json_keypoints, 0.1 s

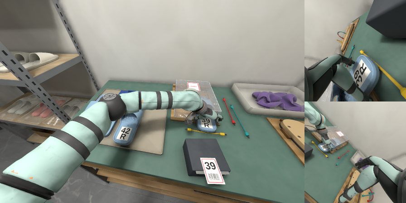R 333 -397 1136, 0 0 -100, 100 0 0, 81, tips 13 -10 103, 18 89 104, 3 90 105. L 552 -174 871, 31 -10 -95, 5 99 -9, 81, tips 13 16 100, 17 -92 103, 3 -95 102. Base. Head 11 30. Camera 194 15 1299, 72 17 -67, 19 -98 -4
{"right": {"points": [333.7, -397.2, 1256.0, 283.1, -397.0, 1136.1, 383.7, -397.0, 1135.9], "thumb": [12.6, -10.3, 103.3], "index": [17.8, 89.0, 104.3], "middle": [3.4, 89.6, 105.3]}, "left": {"points": [515.7, -161.3, 984.6, 554.9, -123.8, 866.4, 549.9, -223.8, 875.7], "thumb": [13.0, 16.0, 100.0], "index": [17.5, -91.6, 103.2], "middle": [3.1, -95.4, 101.8]}, "base": [0.0, 0.0, 0.000], "head": [0.198, 0.523]}

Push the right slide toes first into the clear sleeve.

{"right": {"points": [333.7, -397.0, 1256.0, 283.1, -396.9, 1136.2, 383.7, -396.8, 1135.9]}, "left": {"points": [501.7, -168.6, 985.3, 533.1, -124.3, 867.1, 531.5, -224.7, 871.8], "thumb": [13.1, 16.3, 99.8], "index": [17.6, -95.1, 100.6], "middle": [3.2, -95.4, 101.7]}}
